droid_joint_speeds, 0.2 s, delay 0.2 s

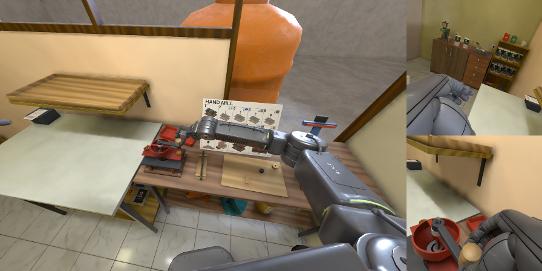R joints 67 30 -80 98 47 -46 73, 557 39 205, -6 51 -86, 98 21 6, 21, tips 12 20 105, 20 53 105, 5 54 105, -9 36 48, -18 35 44. L joints 13 142 -4 142 -111 78 6, 398 421 481, 79 25 -56, 30 -95 0, 81, tips 13 10 103, 18 -89 104, 3 -89 105, -11 -90 102, -24 -88 86. Torso joints 777. Base. Head -9 46. Camera 133 -11 669, 69 -10 -72, -15 -99 0

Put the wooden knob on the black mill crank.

[0.00, 0.00, 0.00, 0.00, 0.00, 0.00, 0.00, 0.72, 0.002, -0.026, 0.003, 0.001, 0.013, 0.002, 0.000, 0.021, 0.005, 0.000, 0.000, 0.000, 0.000, 0.000, 0.000, 0.00, 0.00, 0.00, 0.00, 0.00, 0.00, 0.00, 0.00, 0.000, 0.000, 0.000, 0.000, 0.000, 0.000, 0.000, 0.000, 0.000, 0.000, 0.000, 0.000, 0.000, 0.000, 0.000, 0.000, 0.000, 0.000, 0.00, 0.00, 0.00]
